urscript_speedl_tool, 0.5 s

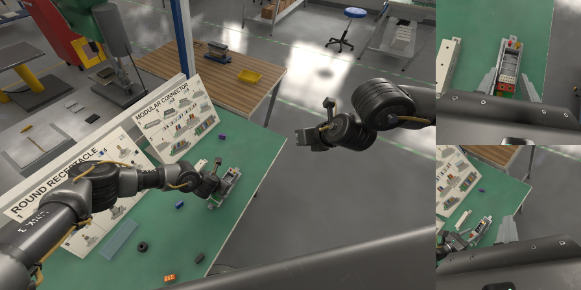R 272 486 415, -11 79 61, 98 0 18, 0. L 21 750 385, 32 83 46, 83 0 -56, 50. Base. Head -11 52. Camera 828, 0 79 62, 100 0 0

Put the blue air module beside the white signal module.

speedl(in_tool([0.000, 0.000, 0.000, 0.00, 0.00, 0.00]), a=5) # right
rq_move(255) # right
speedl(in_tool([-0.004, -0.065, -0.120, 0.01, 0.01, 0.00]), a=5) # left
rq_move(139) # left
set_base([0.000, 0.000, 0.000])
set_head([0.00, 0.00])
